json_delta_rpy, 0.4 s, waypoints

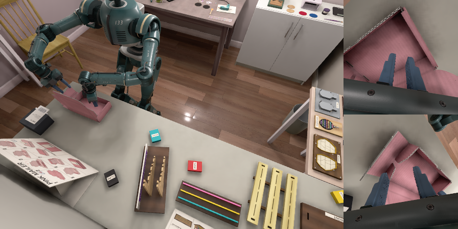R 518 -126 124, -18 29 -94, -83 46 30, 45. L 502 87 91, 4 -8 -100, 68 73 -3, 20. Base. Camera 884 806 976, -49 -26 -83, -47 88 1

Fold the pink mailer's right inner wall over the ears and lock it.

{"right": {"position": {"x": 6.9, "y": -44.6, "z": -18.4}, "rotation": {"roll": 1.1, "pitch": 7.4, "yaw": -23.7}}, "left": {"position": {"x": 0.3, "y": -16.0, "z": -30.7}, "rotation": {"roll": -1.2, "pitch": -2.3, "yaw": -24.8}, "grip": 0.42}}
